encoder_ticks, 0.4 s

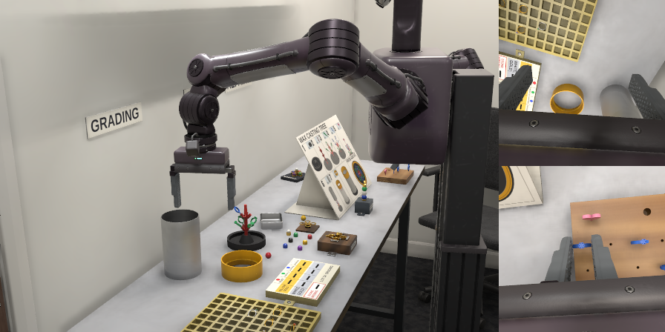R joints 85 142 -124 82 -31 29 -125, 35 -694 67, 49 -11 -87, -26 -97 -3, 21. L joints 140 53 -147 94 -75 26 -150, 484 395 273, -1 0 -100, 100 0 -1, 110. Torso joints 823. Base. Camera 134 1566 696, 20 -94 -27, -98 -20 -2
3019,3666,637,2983,1700,2375,620,21,3642,2654,376,3117,1192,2348,338,110,823,0,0,2048

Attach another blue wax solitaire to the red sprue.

2932,3670,726,3078,1563,2498,674,20,3644,2653,377,3115,1190,2350,337,110,821,0,0,2048
